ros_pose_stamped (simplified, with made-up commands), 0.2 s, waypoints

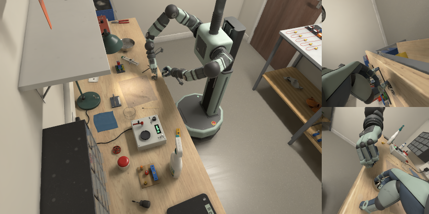R 463 -11 21, -19 8 -98, 28 96 2, 41, tips 13 3 105, 13 75 105, 5 37 63, -8 34 56. L 441 42 42, 77 -29 -57, 34 94 -2, 0, tips 14 -33 90, 16 -44 93, 5 -37 55, -9 -35 48. Base. Camera 832 1123 1115, -21 -58 -79, -95 32 2
right_pose: {position: {x: 0.4629, y: -0.0109, z: 0.0215}, orientation: {x: -0.138, y: -0.985, z: -0.025, w: 0.101}}
right_gripper: {position: 0.0406}
right_thumb: {thumb_x: 0.0128, thumb_y: 0.0027, thumb_z: 0.1048}
right_index: {index_x: 0.0129, index_y: 0.0752, index_z: 0.1054}
right_middle: {middle_x: 0.0051, middle_y: 0.0366, middle_z: 0.0626}
right_ring: {ring_x: -0.0084, ring_y: 0.0338, ring_z: 0.0556}
left_pose: {position: {x: 0.4413, y: 0.0424, z: 0.0420}, orientation: {x: 0.148, y: 0.872, z: -0.088, w: 0.457}}
left_gripper: {position: 0.0000}
left_thumb: {thumb_x: 0.0140, thumb_y: -0.0327, thumb_z: 0.0901}
left_index: {index_x: 0.0156, index_y: -0.0442, index_z: 0.0931}
left_middle: {middle_x: 0.0054, middle_y: -0.0370, middle_z: 0.0547}
left_ring: {ring_x: -0.0088, ring_y: -0.0355, ring_z: 0.0483}
base: {forward: 0.0000, left: 0.0000, turn_left: 0.000}

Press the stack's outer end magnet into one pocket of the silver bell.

right_pose: {position: {x: 0.4629, y: -0.0116, z: 0.0155}, orientation: {x: -0.138, y: -0.985, z: -0.019, w: 0.103}}
right_thumb: {thumb_x: 0.0127, thumb_y: 0.0028, thumb_z: 0.1049}
right_index: {index_x: 0.0121, index_y: 0.0756, index_z: 0.1049}
right_middle: {middle_x: 0.0052, middle_y: 0.0366, middle_z: 0.0633}
right_ring: {ring_x: -0.0083, ring_y: 0.0338, ring_z: 0.0558}
left_pose: {position: {x: 0.4422, y: 0.0428, z: 0.0415}, orientation: {x: 0.148, y: 0.873, z: -0.089, w: 0.457}}
left_gripper: {position: 0.0005}
left_thumb: {thumb_x: 0.0147, thumb_y: -0.0373, thumb_z: 0.0875}
left_index: {index_x: 0.0159, index_y: -0.0400, index_z: 0.0909}
left_middle: {middle_x: 0.0054, middle_y: -0.0371, middle_z: 0.0546}
left_ring: {ring_x: -0.0088, ring_y: -0.0355, ring_z: 0.0482}
